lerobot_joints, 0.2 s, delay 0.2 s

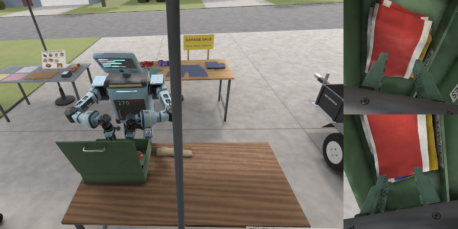R joints 86 30 -82 106 83 -87 -15, 410 -77 210, -1 14 -99, 100 1 -1, 40. L joints 86 27 -82 104 82 -87 -14, 413 57 209, 0 -13 -99, 100 -1 0, 40. Torso joints 514. Base. Camera 1613 454 1265, -83 -5 -56, -3 100 -5
{"right_j1.pos": 86.1, "right_j2.pos": 30.1, "right_j3.pos": -82.1, "right_j4.pos": 106.2, "right_j5.pos": 82.9, "right_j6.pos": -87.0, "right_j7.pos": -15.5, "right_grip.pos": 36, "left_j1.pos": 86.2, "left_j2.pos": 26.8, "left_j3.pos": -82.3, "left_j4.pos": 104.1, "left_j5.pos": 81.9, "left_j6.pos": -87.4, "left_j7.pos": -14.4, "left_grip.pos": 36, "t1.pos": 514.3, "forward.pos": 0.0, "left.pos": 0.0, "turn_left.pos": 0.0}

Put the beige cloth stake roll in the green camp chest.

{"right_j1.pos": 86.1, "right_j2.pos": 30.0, "right_j3.pos": -82.1, "right_j4.pos": 106.2, "right_j5.pos": 82.8, "right_j6.pos": -87.0, "right_j7.pos": -15.4, "right_grip.pos": 36, "left_j1.pos": 86.2, "left_j2.pos": 26.9, "left_j3.pos": -82.3, "left_j4.pos": 104.2, "left_j5.pos": 81.9, "left_j6.pos": -87.4, "left_j7.pos": -14.4, "left_grip.pos": 36, "t1.pos": 514.3, "forward.pos": -0.3, "left.pos": 56.5, "turn_left.pos": 1.5}
